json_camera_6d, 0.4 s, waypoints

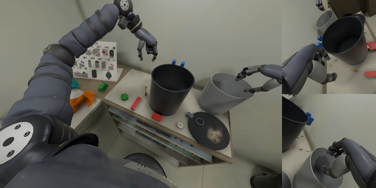R 439 -42 402, -10 31 94, -31 -91 27, 40, tips 15 21 124, 21 74 125, 4 77 125, -12 77 122, -27 79 109. L 33 -186 492, -1 63 78, -99 -10 7, 28, tips 15 -17 125, 15 -77 125, 7 -43 74, -10 -40 66, -21 -39 59. Base. Camera 545, 0 -63 -77
{"right": {"position": [0.439, -0.042, 0.402], "rotation": [-0.945, 0.268, -0.189, -0.312, -0.911, 0.268], "gripper": 0.040, "thumb": [0.015, 0.021, 0.124], "index": [0.021, 0.074, 0.125], "middle": [0.004, 0.077, 0.125], "ring": [-0.012, 0.077, 0.122], "little": [-0.027, 0.079, 0.109]}, "left": {"position": [0.033, -0.186, 0.492], "rotation": [-0.121, 0.769, -0.628, -0.993, -0.099, 0.070], "gripper": 0.028, "thumb": [0.015, -0.017, 0.125], "index": [0.015, -0.077, 0.125], "middle": [0.007, -0.043, 0.074], "ring": [-0.010, -0.040, 0.066], "little": [-0.021, -0.039, 0.059]}, "base": [0.000, 0.000, 0.000]}

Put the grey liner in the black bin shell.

{"right": {"position": [0.480, -0.001, 0.403], "rotation": [-0.979, 0.163, -0.126, -0.189, -0.954, 0.234], "gripper": 0.044, "thumb": [0.015, 0.017, 0.124], "index": [0.021, 0.077, 0.125], "middle": [0.004, 0.077, 0.125], "ring": [-0.012, 0.077, 0.122], "little": [-0.027, 0.079, 0.109]}, "left": {"position": [0.033, -0.186, 0.492], "rotation": [-0.121, 0.769, -0.627, -0.993, -0.100, 0.070], "gripper": 0.028, "thumb": [0.015, -0.017, 0.125], "index": [0.015, -0.077, 0.125], "middle": [0.007, -0.043, 0.074], "ring": [-0.010, -0.041, 0.065], "little": [-0.022, -0.039, 0.059]}, "base": [0.000, 0.000, 0.000]}
